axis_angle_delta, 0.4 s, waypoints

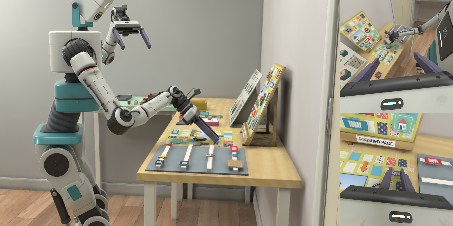R 607 -232 822, 68 -22 -70, -31 -95 0, 29. L 315 153 1198, 27 -71 -65, -94 -33 -3, 128. Base. Camera 110 -1852 1236, 18 97 -18, 98 -18 0

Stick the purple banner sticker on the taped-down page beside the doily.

right position: 0.0 -1.4 1.6; rotation: 0.14 0.99 -0.03 1.2; gripper: 6.9
left position: 0.1 0.0 0.0; rotation: 0.31 0.95 0.05 0.1
base: 0.0 0.0 0.0
